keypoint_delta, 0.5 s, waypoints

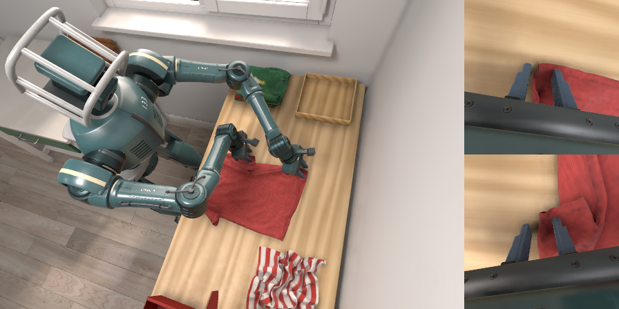R -75 1027 482, 31 95 -2, -4 0 -100, 34. L 141 1027 398, 46 88 -14, -36 4 -93, 33. Base. Camera 1045, -13 89 43, 99 14 0

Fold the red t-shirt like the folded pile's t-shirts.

R500502495498500493499500509 L500504496500500507496500496 B500500500
